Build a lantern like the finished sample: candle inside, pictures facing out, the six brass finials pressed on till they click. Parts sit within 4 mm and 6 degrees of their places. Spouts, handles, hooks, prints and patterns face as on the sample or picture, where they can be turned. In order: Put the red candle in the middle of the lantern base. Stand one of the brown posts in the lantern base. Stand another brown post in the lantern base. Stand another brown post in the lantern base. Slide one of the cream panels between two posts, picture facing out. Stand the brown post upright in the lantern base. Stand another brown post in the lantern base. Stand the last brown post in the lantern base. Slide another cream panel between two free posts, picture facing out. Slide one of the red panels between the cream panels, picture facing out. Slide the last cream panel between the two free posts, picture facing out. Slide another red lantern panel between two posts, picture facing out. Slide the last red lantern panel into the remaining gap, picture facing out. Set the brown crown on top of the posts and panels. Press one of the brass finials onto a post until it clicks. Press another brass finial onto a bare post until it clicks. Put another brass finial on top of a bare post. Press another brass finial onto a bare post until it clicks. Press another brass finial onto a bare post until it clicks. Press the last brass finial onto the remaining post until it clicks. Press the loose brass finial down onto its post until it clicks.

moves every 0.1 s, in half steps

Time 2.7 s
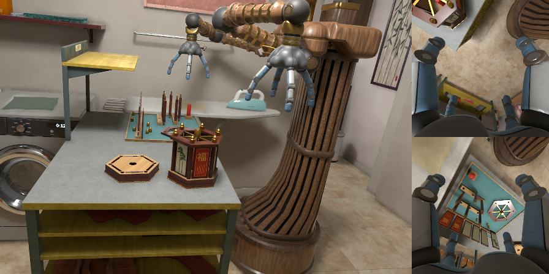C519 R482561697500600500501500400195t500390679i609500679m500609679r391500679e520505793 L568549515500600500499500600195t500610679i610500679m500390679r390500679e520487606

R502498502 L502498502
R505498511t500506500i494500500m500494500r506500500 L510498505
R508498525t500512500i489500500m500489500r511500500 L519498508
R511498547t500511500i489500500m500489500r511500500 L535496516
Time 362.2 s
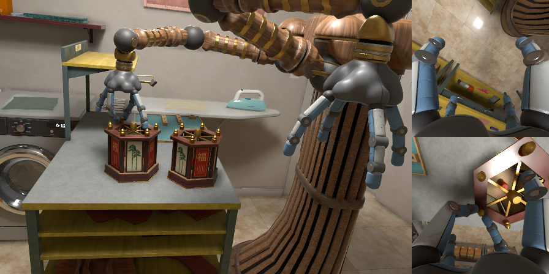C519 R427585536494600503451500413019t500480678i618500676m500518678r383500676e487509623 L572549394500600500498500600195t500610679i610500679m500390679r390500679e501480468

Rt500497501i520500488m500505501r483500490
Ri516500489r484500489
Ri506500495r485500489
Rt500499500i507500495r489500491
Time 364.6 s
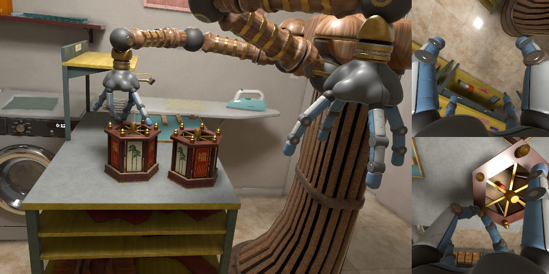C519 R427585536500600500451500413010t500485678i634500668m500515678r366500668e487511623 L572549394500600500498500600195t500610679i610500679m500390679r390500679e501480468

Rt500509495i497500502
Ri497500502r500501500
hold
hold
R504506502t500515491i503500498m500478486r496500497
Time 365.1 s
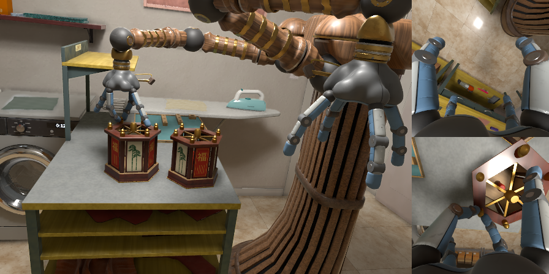C519 R427585536500600500451500413010t500485678i628500672m500515678r373501672e487511623 L572549394500600500498500600195t500610679i610500679m500390679r390500679e501480468

R504512502t500523485m500468477
R504520504i502500498m500468477r497499498
R504530504m500468477r497499498e499514494
R504536504
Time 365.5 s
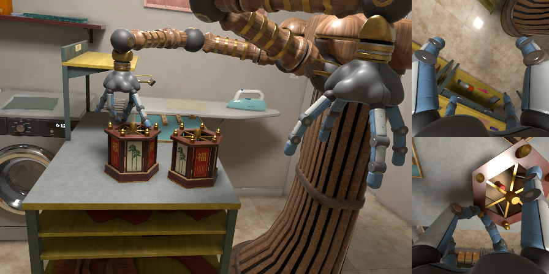C519 R428586536500600499451499413008t500486677i626500673m500514677r373500672e487511623 L573549394500600500498500600195t500610679i610500679m500390679r390500679e501480468

R502540504i503500498r498500498
R502540504
hold
R502538504502500498500
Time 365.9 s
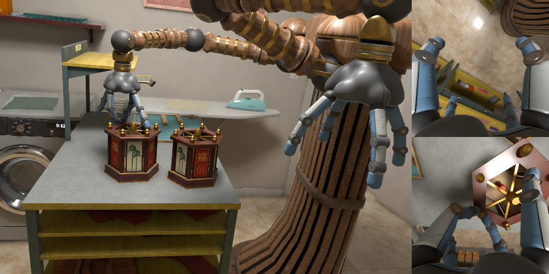C519 R428587536500600499451499413008t500487677i625500673m500515676r376500674e487512623 L573549394500600500498500600195t500610679i610500679m500390679r390500679e501480468

R504538504
R504534504t500517490i503500498m500475485r495500497
R502512502t500506497i501500499m500491496r498500499
R502492502t500499500i501500500m500500501r499500500
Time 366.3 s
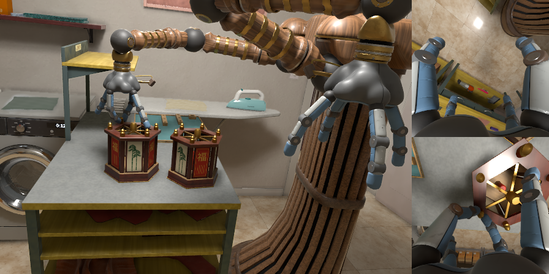C519 R428586536500600500451500413009t500486678i625500674m500515677r376500674e487512622 L573549394500600500498500600195t500610679i610500679m500390679r390500679e501480468

R502490502m500501500
R504492502t500499499i502500499m500502499
Rt500499499m500502499r501500501
R506492503t500493500i507500496m500507500r493500495
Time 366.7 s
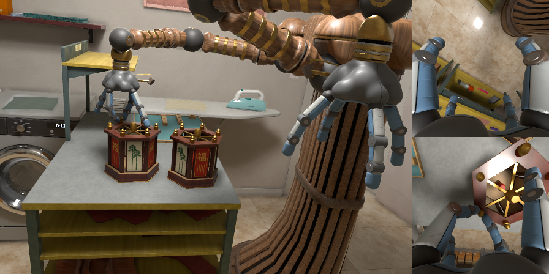C519 R427585536500600500451500413014t500483677i626500673m501517677r376500674e487511622 L572549394500600500498500600195t500610679i610500679m500390679r390500679e501480468

R504482502t500487501i511500493m500513501r487500491
R502472502t500482501i512500491m499518502r488500492e503482492
R506460503t500481501i507500495m499520502r486500490
R514452503t500481500i510500492m500520501r489500491
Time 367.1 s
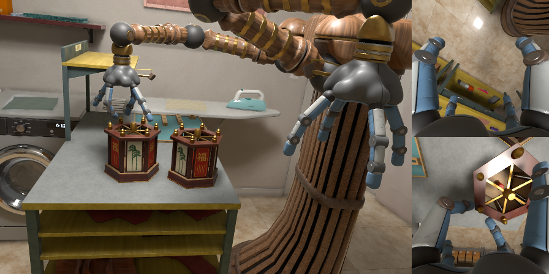C519 R428581536500600500451500413043t500468678i636500666m500531678r364500666e487507622 L572549394500600500498500600195t500610679i610500679m500390679r390500679e501480468

R537454508t500482500i508500493m500520500r493500494
R561460512t500482500i507500494m500520500r495500496
R583462516t500482500m500519500r495500496e509472545
R594462520i504500496e511468547
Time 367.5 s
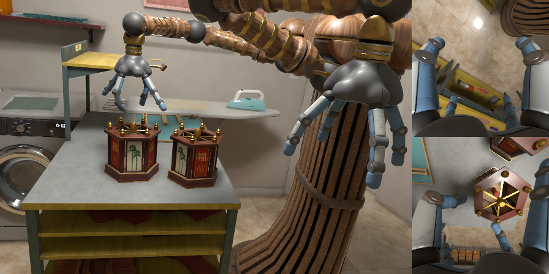C519 R440570538500600500451500413096t500442679i644500659m500558679r356500659e489501631 L572549394500600500498500600195t500610679i610500679m500390679r390500679e501480468

R600460520t500493500i502500498e513470548
R602462520r498500498e514474544
R602466520500500498500i503500497e514476540
R600466522e514478538
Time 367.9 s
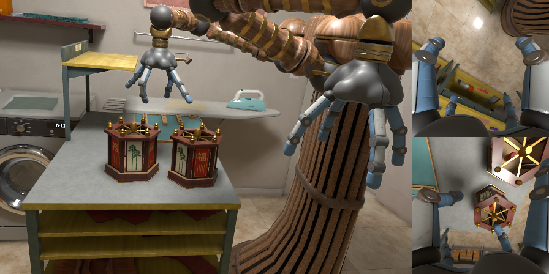C519 R462562542499600500451499413109t500435679i644500660m500564679r356500659e493493643 L573549394500600500498500600195t500610679i610500679m500390679r390500679e501480468

R594468522e515478534
R587472519e513480525
R565480515
R543488510
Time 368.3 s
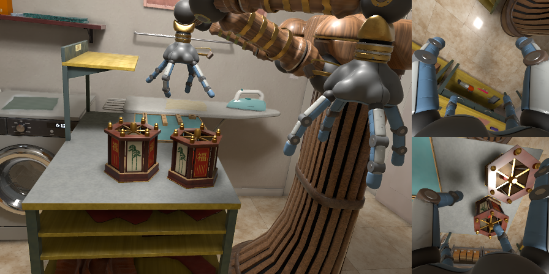C519 R480556546499600500451499413109t500435679i644500660m500564679r356500659e496488650 L573549394500600500498500600195t500610679i610500679m500390679r390500679e501480468

R521494506
hold
hold
hold
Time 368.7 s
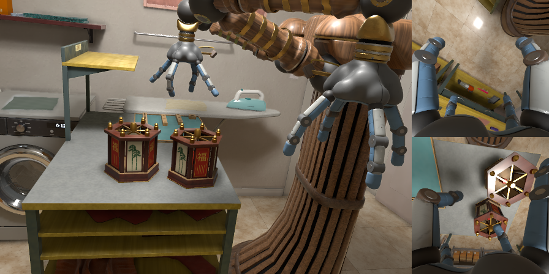C519 R482556547500600500451500413109t500435679i644500660m500564679r356500659e496488650 L572549394500600500498500600195t500610679i610500679m500390679r390500679e501480468

R495504489t500503500i502500498m500497500r498500498
R484510476t500508500m500492500
R474518459t500512500m500488500
R465524446t500512500i503500497m500488500e480516440
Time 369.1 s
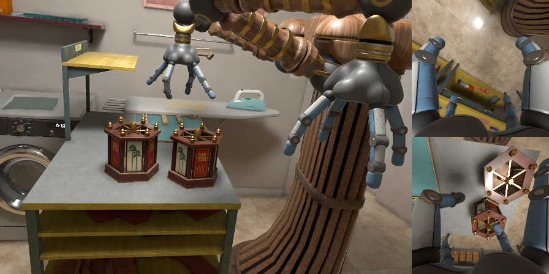C519 R479558541500600500451500413096t500442679i642500661m500558679r357500660e494490644 L573549394500600500498500600195t500610679i610500679m500390679r390500679e501480468

R462528440t500512500m500488500e481518434
R462526440t500512500m500488500e483522434
R462526440t500512500m500488500e485526434
R462526442t500512500m500488500e487526432
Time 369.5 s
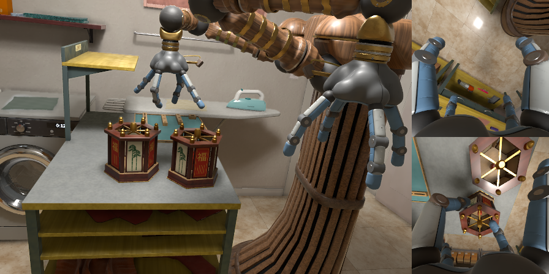C519 R469564527501600501451501413066t500458679i642500661m500544679r357500660e490494629 L572549394500600500498500600195t500610679i610500679m500390679r390500679e501480468

R462528440t500512500m500488500e489526429
R462528440t500512500m500488500e491528427
R462526440t500511500m500488500e495528429
R463526446t500503499m500495498r498500498e499524434
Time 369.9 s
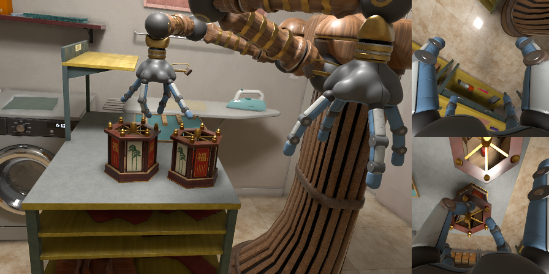C519 R461571513501600501451501413038t500473679i642500661m500530679r357500660e489500613 L572549394500600500498500600195t500610679i610500679m500390679r390500679e501480468

R476524463t500511495i501500499m500484492r501500500
R488522483t500502500i504500496m500496500r497500497
R496514496t500506498i503500497m500491497r498500498
Rt500511494i500500499m500484491r499500499
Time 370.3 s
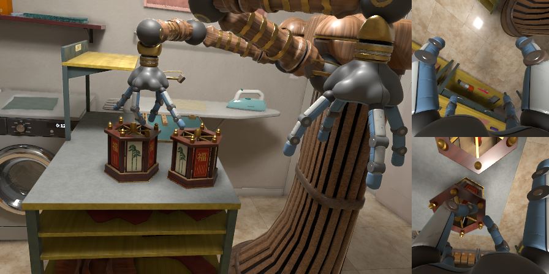C519 R457576507501600500451501413023t500478677i641500662m500521677r359500662e489503607 L572549394500600500498500600195t500610679i610500679m500390679r390500679e501480468

Rt500497501i505500495m500503502r495500495
Rt500502499i504500496m500496499r496500497
Rt500491506i508500493m500512508r493500494
Rt500501500i506500495m500499500r496500496
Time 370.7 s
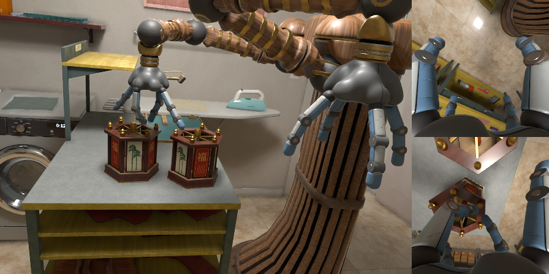C519 R457576507500600500451500413016t500481676i639500664m500516675r357500661e488503607 L572549394500600500498500600195t500610679i610500679m500390679r390500679e501480468

R502504502t500495503i507500494m500508504r497500497
R502512502m500505502
R502522502
R504532502
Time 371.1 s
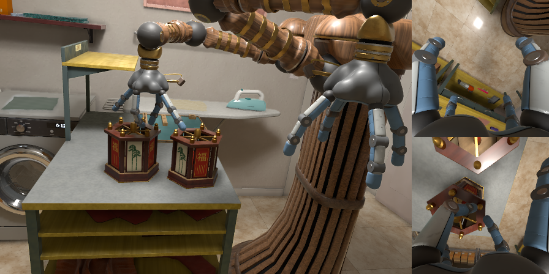C519 R456579507500600500451500413027t500476679i645500658m500523678r355500658e488505607 L572549394500600500498500600195t500610679i610500679m500390679r390500679e501480468

R504534502
R502526502
R502514502
hold
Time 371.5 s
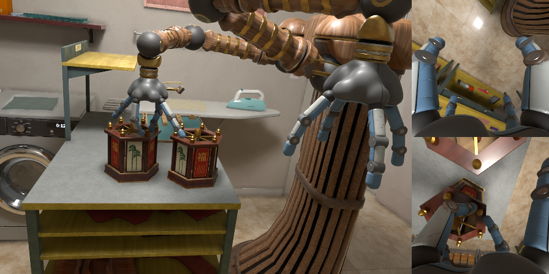C519 R457585507500600500451500413028t500476679i645500658m500524679r355500658e488508607 L572549394500600500498500600195t500610679i610500679m500390679r390500679e501480468

hold
hold
Rt500506500m500495500
Rt500511500m500489500
Rt500503498m500496498r500500501
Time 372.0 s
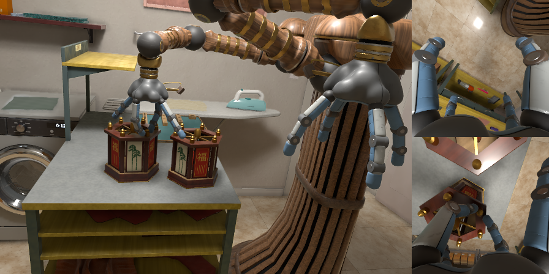C519 R457585507500600500451500413019t500481679i645500658m500520679r355500658e488508607 L572549394500600500498500600195t500610679i610500679m500390679r390500679e501480468

Rt500506496i497500502m500490495r505500504
Rt500508494i493500506m500488492r507500506
Rt500510496i490500508m500487494r510500509
Ri492500506r507500505
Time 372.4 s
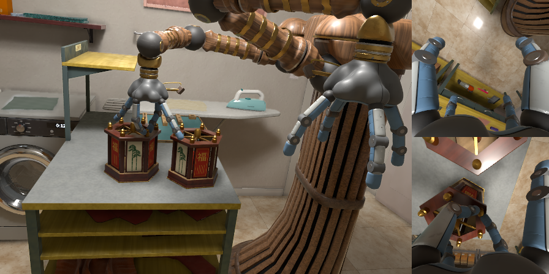C519 R457585507500600500451500413010t500485677i637500665m500515676r364500666e488508607 L572549394500600500498500600195t500610679i610500679m500390679r390500679e501480468

Ri494500504r505500504
Ri497500502r506500504
Rr507500504
Rr505500503
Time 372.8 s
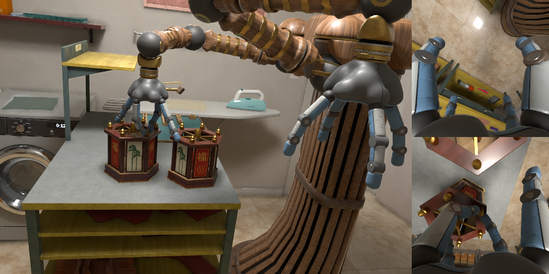C519 R457585507500600500451500413010t500485678i627500673m500514677r371500671e488508607 L572549394500600500498500600195t500610679i610500679m500390679r390500679e501480468

R502502502t500514492i504500497m500480488r503500502
R504508504t500521486m500471479r504500502e500502496
R504516504i503500498m500470478
R504528504t500522485
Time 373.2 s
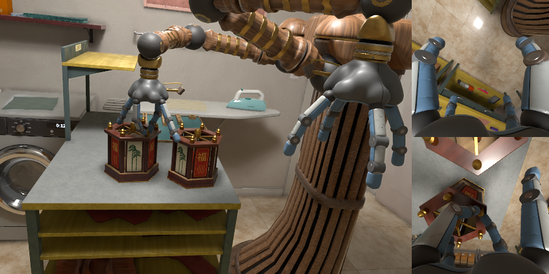C519 R457586507500600500451500413008t500486677i626500673m500514676r377500674e488508607 L573549394500600500498500600195t500610679i610500679m500390679r390500679e501480468

R502534504t500521486r504500502
R502540504r504500502
R502540504
Rr503500501
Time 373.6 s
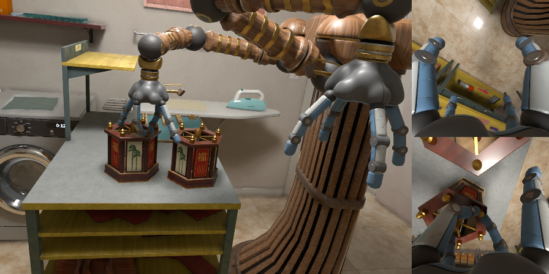C519 R457587507499600499451499413008t500486676i627500673m500514675r380500675e488509607 L573549394500600500498500600195t500610679i610500679m500390679r390500679e501480468

hold
Rr503500501
hold
Rt500517490i502500499m500476485
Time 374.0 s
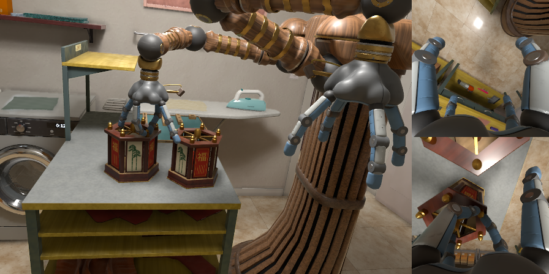C519 R457587507499600500451499413008t500486676i627500672m500514675r384500677e488509607 L573549394500600500498500600195t500610679i610500679m500390679r390500679e501481468

R502520502t500507496i501500500m500490495r499500500
R502502502t500499500m500500501
R502498502m500501500e500498496
R504500502t500499499m500502500e500496496
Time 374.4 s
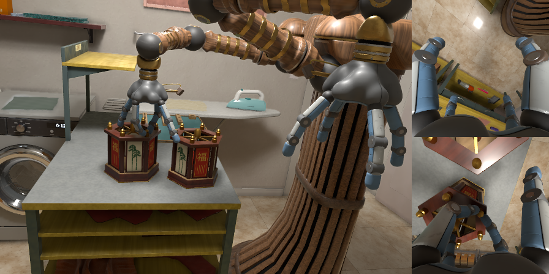C519 R456586507500600500451500413012t500483677i627500673m500515675r382500677e488509607 L572549394500600500498500600195t500610679i610500679m500390679r390500679e501480468

Rt500499499m500502499
R506498503t500495500i503500498m500506500r497500498
R504486502t500485501i508500494m500516502r485500491
R502470502t500480502i515500489m500521503r480500488
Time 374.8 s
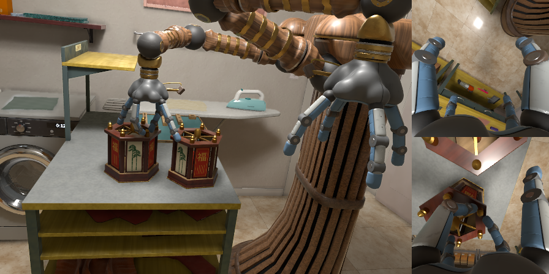C519 R457584507500600500451500413032t500473677i629500671m500525676r375500672e488508607 L572549394500600500498500600195t500610679i610500679m500390679r390500679e501480468

R505446509t500479502i513500490m500522503
R512428517t500481501i510500493m500521502r486500490e505464513
R528428541t500482501i506500495m500520502r490500492e504458539
R542442565t500483500i506500494m500520501e504466563
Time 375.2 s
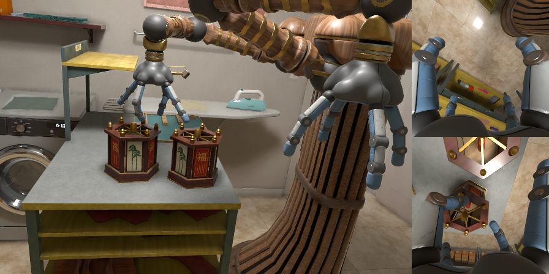C519 R459572511499600500451500413076t500451679i641500662m500547679r358500661e489500612 L572549394500600500498500600195t500610679i610500679m500390679r390500679e501480468

R552454578t500484500m500518500e506470579
R556462586i505500496m500512500r498500498e510474583
R556466586e514476584
R556466584m500502500e518476584
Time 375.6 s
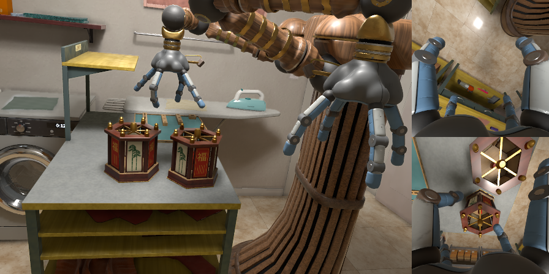C519 R472562532499600499451499413109t500436679i643500660m500564679r354500658e491492632 L572549394500600500498500600195t500610679i610500679m500390679r390500679e501480468

R554466580i505500496e518480576
R551470574e519486568
R539478556i502500498e517490550
R524486537
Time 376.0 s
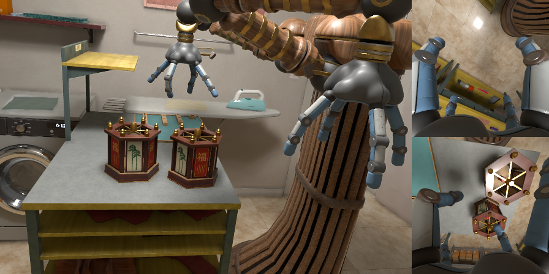C519 R482556545499600499451499413109t500436679i646500657m500565679r354500657e496488648 L573549394500600500498500600195t500610679i610500679m500390679r390500679e501480468

R512494519
R505498507
hold
hold
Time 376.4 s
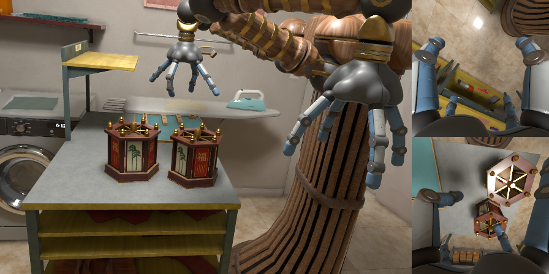C519 R482556547500600500451500413109t500436679i646500657m500565679r354500657e496487650 L572549394500600500498500600195t500610679i610500679m500390679r390500679e501480468

hold
hold
hold
hold
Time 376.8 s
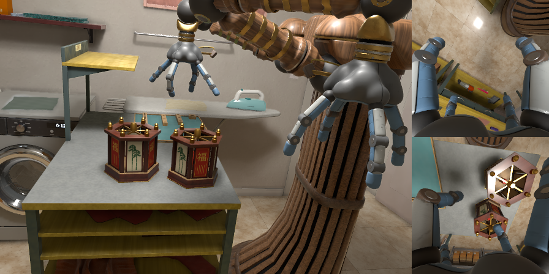C519 R482556547500600500451500413109t500436679i646500657m500565679r354500657e496487650 L572549394500600500498500600195t500610679i610500679m500390679r390500679e501480468

hold
hold
hold
hold
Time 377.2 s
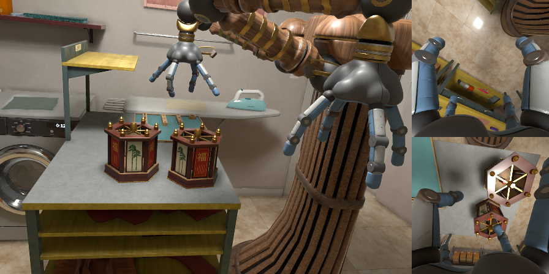C519 R482556547500600500451500413109t500436679i646500657m500565679r354500657e496487650 L572549394500600500498500600195t500610679i610500679m500390679r390500679e501480468

done
